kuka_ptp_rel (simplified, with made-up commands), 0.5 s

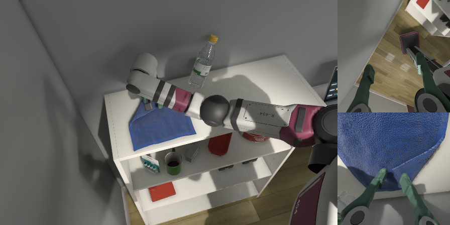R joints 68 14 42 8 -107 85, 605 -282 1088, 2 -14 -99, 98 18 0, 33. L joints 15 136 116 -42 85 -158, 271 288 1315, 0 0 -100, 0 -100 0, 100. Torso joints 876. Camera 281 205 1802, 29 -53 -80, -90 -43 -4

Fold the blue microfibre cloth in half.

R: PTP_REL {A1 -0.66, A2 -0.66, A3 -1.50, A4 -0.86, A5 2.44, A6 0.10}
R: GRIP(23.9)
L: PTP_REL {A1 -0.07, A2 -0.07, A3 -0.08, A4 -0.07, A5 0.02, A6 -0.06}
